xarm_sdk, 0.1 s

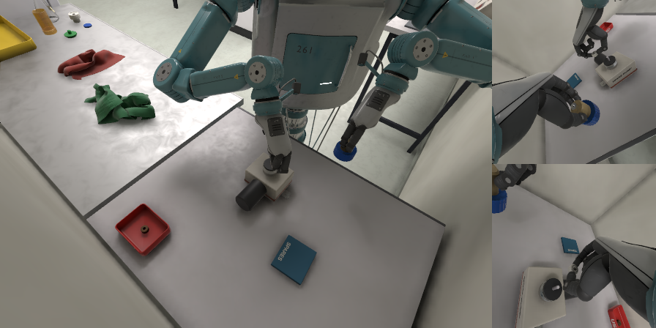R 473 -129 127, 1 0 -100, 96 27 1, 5, tips 18 32 106, 18 61 108, 7 44 64. L 424 57 175, 0 0 -100, -82 57 0, 25, tips 17 -26 125, 24 -66 125, 7 -66 125. Base. Camera 855 -209 622, -61 1 -79, -2 100 3
right.set_servo_cartesian([473.1, -129.1, 127.3, 179.3, 0.1, 105.4])
right.set_gripper_position(48)
right.move_thumb(17.5, 32.1, 106.3)
right.move_index(17.9, 60.7, 108.1)
right.move_middle(6.6, 44.5, 64.2)
left.set_servo_cartesian([423.9, 57.3, 175.0, 179.7, 0.0, -124.7])
left.set_gripper_position(222)
left.move_thumb(16.8, -26.0, 124.6)
left.move_index(24.1, -66.0, 125.5)
left.move_middle(6.7, -66.1, 125.0)
base.move(0.0, 0.0, 0.0)

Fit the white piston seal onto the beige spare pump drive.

right.set_servo_cartesian([446.8, -136.2, 121.3, 179.8, 0.0, 105.4])
right.set_gripper_position(0)
right.move_thumb(17.0, 34.2, 105.2)
right.move_index(18.5, 55.7, 105.9)
right.move_middle(6.6, 44.5, 64.3)
left.set_servo_cartesian([424.0, 57.3, 175.4, 179.7, 0.0, -124.7])
left.set_gripper_position(90)
left.move_thumb(16.9, -37.0, 121.7)
left.move_index(23.2, -59.2, 123.7)
left.move_middle(6.4, -62.0, 123.3)
base.move(0.0, 0.2, 0.0)
